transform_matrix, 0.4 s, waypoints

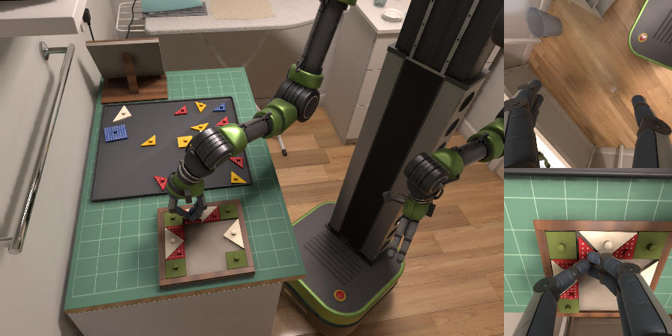R 613 -166 57, 0 0 -100, -92 40 0, 0, tips 0 -6 144, 12 8 147, -12 5 146. L 213 240 21, 36 24 -90, -89 -20 -41, 126, tips 0 75 145, 12 -74 147, -12 -74 147. Base. Camera 895 369 870, -47 -50 -73, -76 64 5
right matrix: -0.399 -0.917 -0.002 0.613 -0.917 0.399 0.001 -0.166 0.000 0.002 -1.000 0.057; gripper: 0.000; thumb: 0.000 -0.006 0.144; index: 0.012 0.008 0.147; middle: -0.012 0.005 0.146
left matrix: 0.282 -0.887 0.365 0.213 -0.949 -0.203 0.241 0.240 -0.140 -0.414 -0.899 0.021; gripper: 0.126; thumb: 0.000 0.075 0.145; index: 0.012 -0.074 0.147; middle: -0.012 -0.074 0.147
base: 0.000 0.000 0.000

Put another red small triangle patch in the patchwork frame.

right matrix: -0.400 -0.916 -0.002 0.613 -0.916 0.400 0.000 -0.173 0.001 0.001 -1.000 0.044; thumb: 0.000 -0.003 0.143; index: 0.012 0.003 0.146; middle: -0.012 0.004 0.145
left matrix: 0.282 -0.888 0.364 0.213 -0.949 -0.202 0.242 0.239 -0.141 -0.414 -0.900 0.021
